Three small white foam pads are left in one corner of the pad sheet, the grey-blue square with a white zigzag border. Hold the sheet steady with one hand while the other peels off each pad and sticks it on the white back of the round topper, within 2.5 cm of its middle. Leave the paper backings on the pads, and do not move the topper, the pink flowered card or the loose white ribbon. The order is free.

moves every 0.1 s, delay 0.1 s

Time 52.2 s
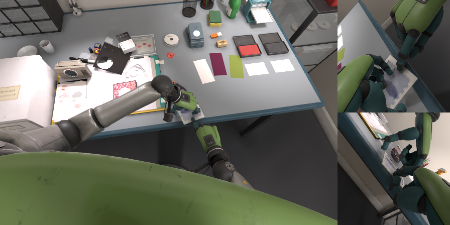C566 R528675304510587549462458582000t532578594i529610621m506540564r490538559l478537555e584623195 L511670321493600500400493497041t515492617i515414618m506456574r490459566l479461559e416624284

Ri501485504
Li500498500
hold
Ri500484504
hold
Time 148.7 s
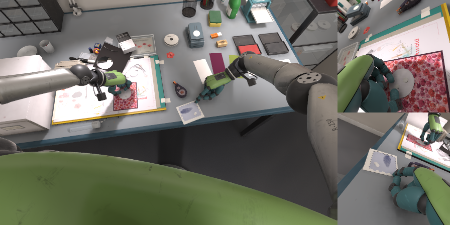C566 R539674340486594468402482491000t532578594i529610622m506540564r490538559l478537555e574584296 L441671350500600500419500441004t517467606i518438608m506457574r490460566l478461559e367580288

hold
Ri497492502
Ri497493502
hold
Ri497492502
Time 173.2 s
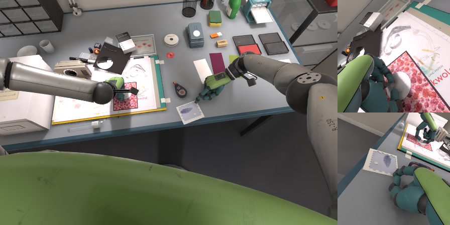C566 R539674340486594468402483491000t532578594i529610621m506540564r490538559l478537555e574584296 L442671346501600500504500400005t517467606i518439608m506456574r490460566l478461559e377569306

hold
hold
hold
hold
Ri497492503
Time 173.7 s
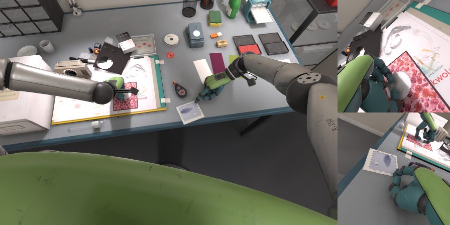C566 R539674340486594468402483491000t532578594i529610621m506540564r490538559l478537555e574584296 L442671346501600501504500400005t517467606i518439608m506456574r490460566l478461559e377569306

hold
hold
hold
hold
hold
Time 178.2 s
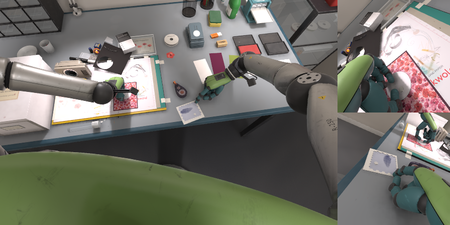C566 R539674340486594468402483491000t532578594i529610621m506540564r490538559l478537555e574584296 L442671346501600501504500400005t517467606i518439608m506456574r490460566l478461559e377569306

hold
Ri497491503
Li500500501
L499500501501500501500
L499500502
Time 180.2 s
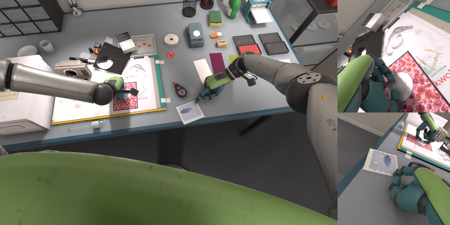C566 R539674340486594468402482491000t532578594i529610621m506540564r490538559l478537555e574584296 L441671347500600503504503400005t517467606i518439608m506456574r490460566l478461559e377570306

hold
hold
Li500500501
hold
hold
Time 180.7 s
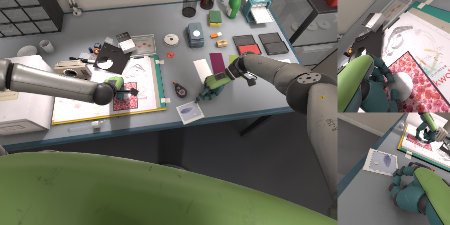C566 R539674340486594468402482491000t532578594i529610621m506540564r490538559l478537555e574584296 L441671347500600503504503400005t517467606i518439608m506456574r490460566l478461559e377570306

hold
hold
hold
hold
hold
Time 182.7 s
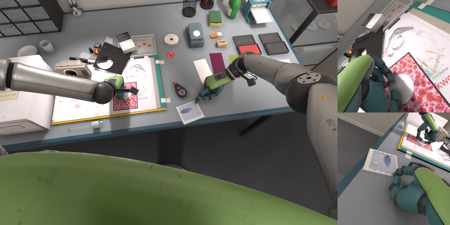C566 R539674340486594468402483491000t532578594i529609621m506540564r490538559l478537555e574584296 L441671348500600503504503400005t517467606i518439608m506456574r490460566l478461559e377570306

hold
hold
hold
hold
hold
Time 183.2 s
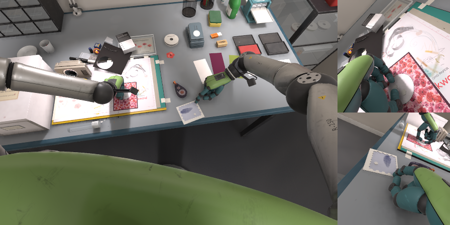C566 R539674340486594468402483491000t532578594i529610621m506540564r490538559l478537555e574584296 L441671348500600503504503400005t517467606i518439608m506456574r490460566l478461559e377570306

Ri497492503
hold
hold
hold
hold
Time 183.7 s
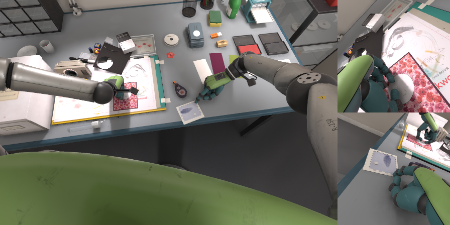C566 R539674340486594468402483491000t532578594i529610621m506540564r490538559l478537555e574584296 L441671348500600503504503400005t517467606i518439608m506456574r490460566l478461559e377570306

hold
hold
hold
hold
hold
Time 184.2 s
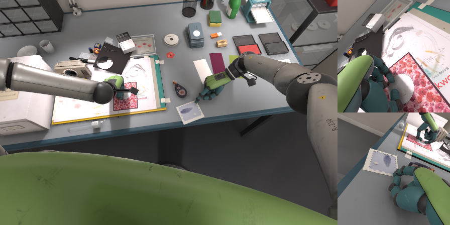C566 R539674340486594468402483491000t532578594i529610621m506540564r490538559l478537555e574584296 L441671348500600503504503400005t517467606i518439608m506456574r490460566l478461559e377570306

L500501499
L500501498
hold
hold
hold
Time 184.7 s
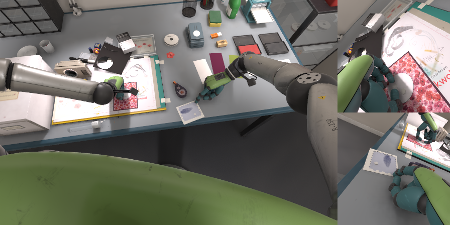C566 R539674340486594468402483491000t532578594i529610621m506540564r490538559l478537555e574584296 L441671348500600503504503400005t517467606i518439608m506456574r490460566l478461559e377570306

hold
Li499500499
hold
hold
Lt501500500
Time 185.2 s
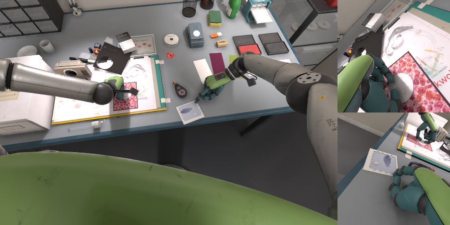C566 R539674340486594468402483491000t532578594i529610621m506540564r490538559l478537555e574584296 L441671348500600503504503400005t517467606i518439607m506456574r490460566l478461559e377570306

hold
hold
L500500501
L500500502
L500501502i500500501
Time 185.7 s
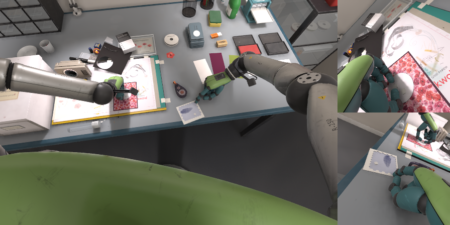C566 R539674340486594468402483491000t532578594i529610621m506540564r490538559l478537555e574584296 L441671348500600503504503400005t518467606i518439607m506456574r490460566l478461559e377570306

hold
L500501501t499500500
Lt499500501
hold
hold
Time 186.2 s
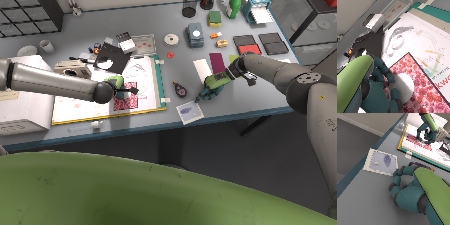C566 R539674340486594468402483491000t532578594i529610621m506540564r490538559l478537555e574584296 L441671349500600503504503400005t517467606i518439608m506456574r490460566l478461559e377570306

hold
hold
hold
Li500500499
Lt500501500
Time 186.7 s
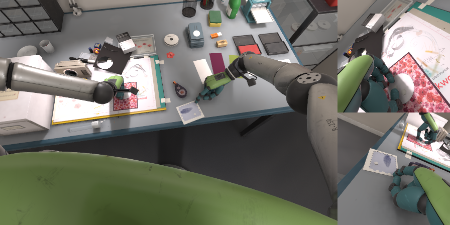C566 R539674340486594468402483491000t532578594i529610621m506540564r490538559l478537555e574584296 L441671349500600503504503400004t517467606i518439608m506456574r490460566l478461559e377570306

hold
hold
Lt500501501i500500501
hold
hold
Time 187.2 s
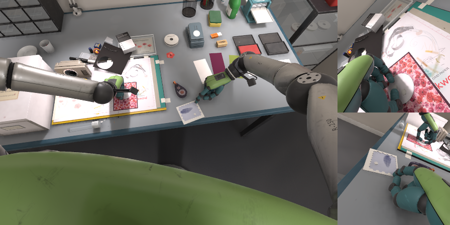C566 R539674340486594468402483491000t532578594i529610621m506540564r490538559l478537555e574584296 L441672349500600503504503400005t517467606i518439608m506456574r490460566l478461559e377570306

hold
hold
hold
Ri498492503
hold
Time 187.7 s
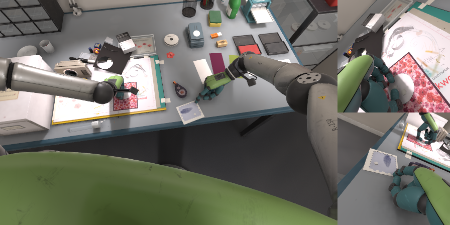C566 R539674340486594468402483491000t532578594i529610621m506540564r490538559l478537555e574584296 L441671349500600503504503400005t517467606i518439608m506456574r490460566l478461559e377570306

Li499500500
hold
Ri497492503 Lt501501501
hold
L500500500
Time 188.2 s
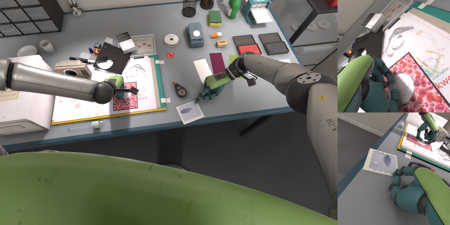C566 R539674340486594468402483491000t532578594i529610622m506540564r490538559l478537555e574584296 L441671349500600503504503400005t518467606i518439608m506456574r490460566l478461559e377570306

hold
Ri497493503 Lt500501501
hold
Ri497492502
Ri497490503
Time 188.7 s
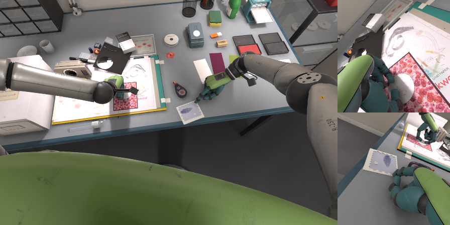C566 R539674340486594468402482491000t532578594i529610622m506540564r490538559l478537555e574584296 L441671349500600503504503400005t518467607i518439608m506456574r490460566l478461559e377570306

Ri497491502
Ri497493502 L500500500
Ri497493502
L500500500
Lt499500500
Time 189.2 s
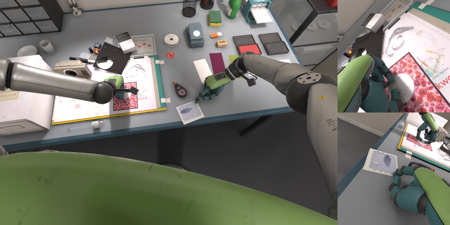C566 R539674340486594468402483491000t532578594i529610621m506540564r490538559l478537555e574584296 L441671348500600503504503400005t518468607i518439608m506456574r490460566l478461559e377570306

L500500499
hold
hold
hold
hold
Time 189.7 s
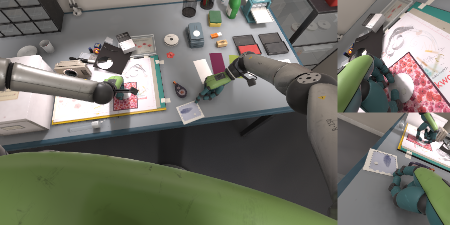C566 R539674340486594468402483491000t532578594i529610621m506540564r490538559l478537555e574584296 L441671348500600503504503400005t517468607i518439608m506456574r490460566l478461559e377570306

hold
hold
hold
hold
hold
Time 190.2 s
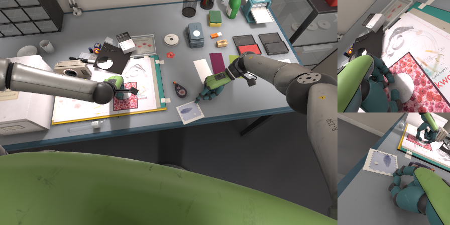C566 R539674340486594468402483491000t532578594i529610621m506540564r490538559l478537555e574584296 L441671348500600503504503400005t517468607i518439608m506456574r490460566l478461559e377570306

hold
hold
hold
hold
Ri497492503
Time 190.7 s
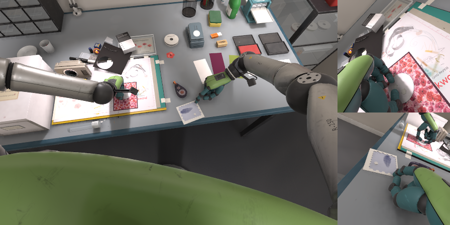C566 R539674340486594468402483491000t532578594i529610621m506540564r490538559l478537555e574584296 L441671348500600503504503400005t517468607i518439608m506456574r490460566l478461559e377570306

hold
hold
hold
hold
hold
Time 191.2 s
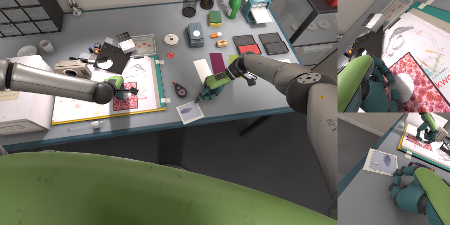C566 R539674340486594468402482491000t532578594i529610621m506540564r490538559l478537555e574584296 L441671348500600503504503400005t517468607i518439608m506456574r490460566l478461559e377570306

hold
hold
hold
hold
Ri497492502 L500500501
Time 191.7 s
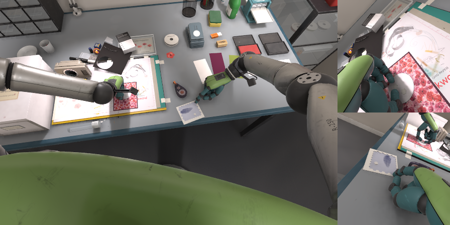C566 R539674340486594468402482491000t532578594i529610621m506540564r490538559l478537555e574584296 L441671348500600503504503400005t517468607i518439608m506456574r490460566l478461559e377570306

hold
L500500502
hold
Ri497491503 L500500501
L500500501
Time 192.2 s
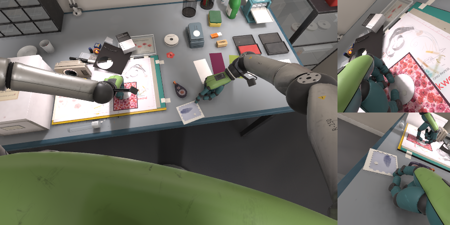C566 R539674340486594468402483491000t532578594i529610621m506540564r490538559l478537555e574584296 L441671349500600503504503400005t517468607i518439608m506456574r490460566l478461559e377570306

hold
hold
hold
hold
hold
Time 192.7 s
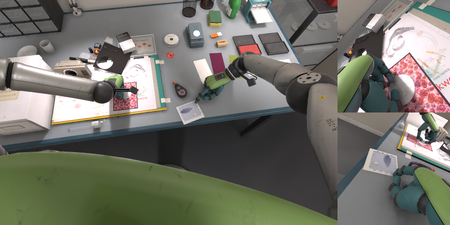C566 R539674340486594468402483491000t532578594i529610621m506540564r490538559l478537555e574584296 L441671349500600503504503400005t517468607i518439608m506456574r490460566l478461559e377570306

hold
hold
hold
hold
Ri497491504
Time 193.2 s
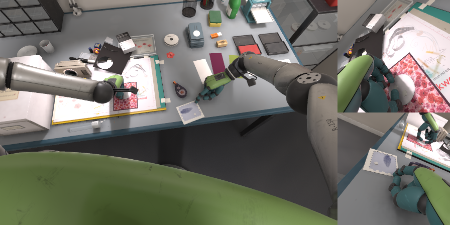C566 R539674340486594468402483491000t532578594i529610621m506540564r490538559l478537555e574584296 L441671349500600503504503400005t517468607i518439608m506456574r490460566l478461559e377570306

hold
Ri497491503
Ri498493503
Ri497492503
Ri498493502
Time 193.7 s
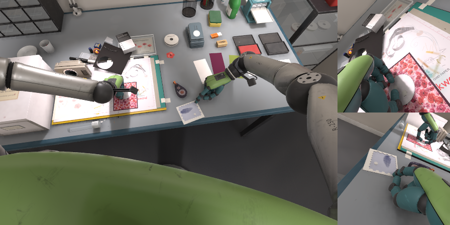C566 R539674340486594468402482491000t532578594i529610622m506540564r490538559l478537555e574584296 L441671349500600503504503400005t517468607i518439608m506456574r490460566l478461559e377570306

Ri497490503
Ri497491502
Ri497493502
Ri497493502
hold
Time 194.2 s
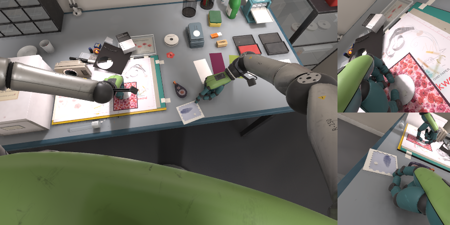C566 R539674340486594468402482491000t532578594i529610621m506540564r490538559l478537555e574584296 L441671349500600503504503400005t517468607i518439608m506456574r490460566l478461559e377570306

hold
hold
hold
L500500501
hold
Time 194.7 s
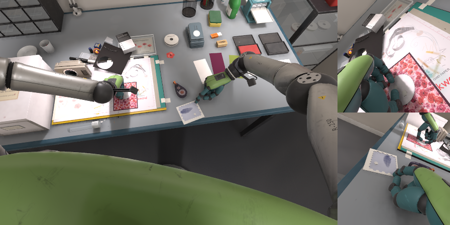C566 R539674340486594468402483491000t532578594i529610621m506540564r490538559l478537555e574584296 L441671349500600503504503400005t517468607i518439608m506456574r490460566l478461559e377570306

L500500502
hold
L500500501
hold
hold
